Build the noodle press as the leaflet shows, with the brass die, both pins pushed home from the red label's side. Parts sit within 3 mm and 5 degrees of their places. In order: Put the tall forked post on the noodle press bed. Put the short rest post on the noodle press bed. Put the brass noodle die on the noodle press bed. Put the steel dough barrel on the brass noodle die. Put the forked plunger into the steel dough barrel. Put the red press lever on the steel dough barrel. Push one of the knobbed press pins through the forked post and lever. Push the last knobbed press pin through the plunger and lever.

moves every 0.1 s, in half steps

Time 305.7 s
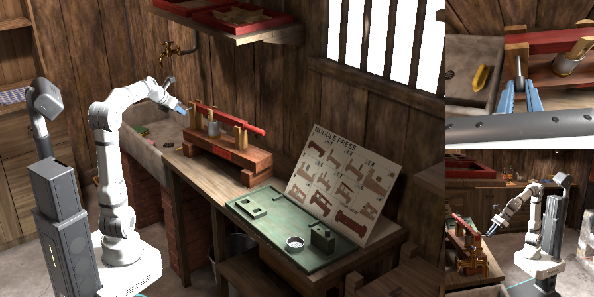C528 R448729769552572547567500426016e393678652

R512498510
R523498522499500502500
R529500528
R528500525
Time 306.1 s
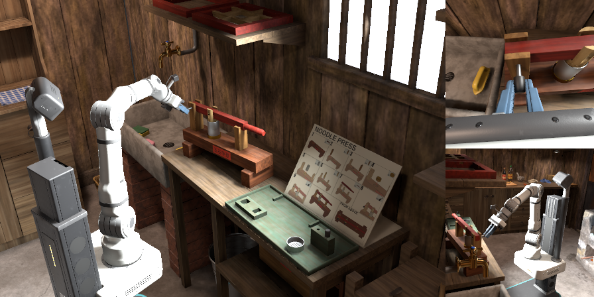C528 R451729772551572547567500426016e394679657

R521500519
R517498513
hold
R501498502502500501500
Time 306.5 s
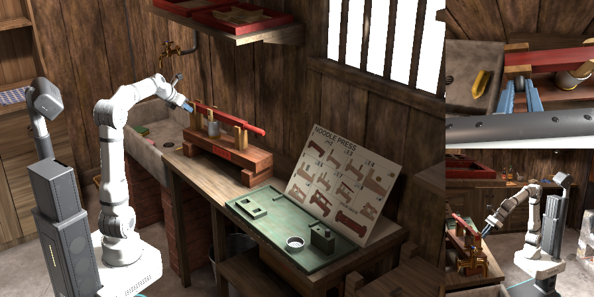C528 R455729776551572547567500426016e396679660

R500500500
hold
R500500500500500500516
hold
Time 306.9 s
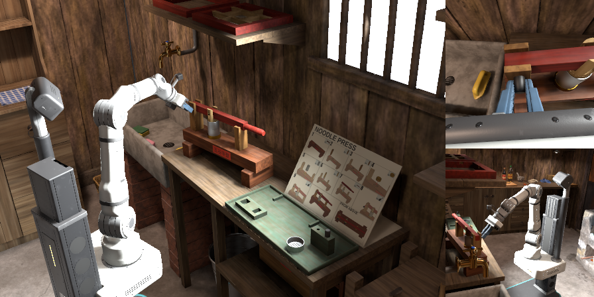C528 R455729776551572547567501426016e396679660

hold
hold
hold
hold
